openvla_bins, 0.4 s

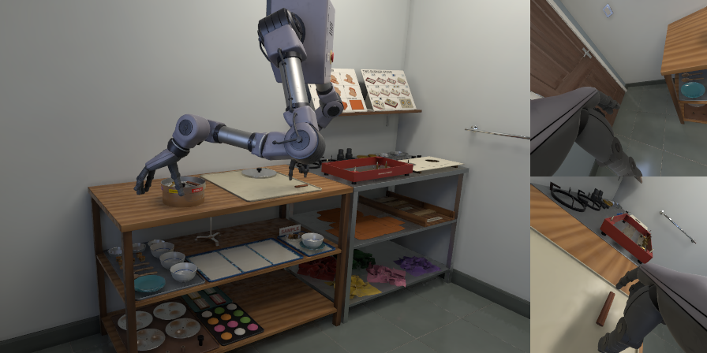R 172 1 2212, -2 97 25, 85 -12 51, 57, tips 15 -3 124, 25 96 125, 5 44 74, -11 40 66, -27 38 60. L -306 42 1292, -3 97 24, 97 8 -21, 96, tips 15 12 123, 26 -105 124, 5 -106 125, -16 -106 122, -40 -102 103. Base. Camera 593, 3 -97 -24

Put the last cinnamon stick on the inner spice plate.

141 139 137 127 143 132 151 128 128 128 128 128 128 128 128 128 128 128 128 128 128 128 128 128 128 128 128 128 255 128 128 128 128 128 128 128 128 128 128 128 128 128 128 128 128 128 128
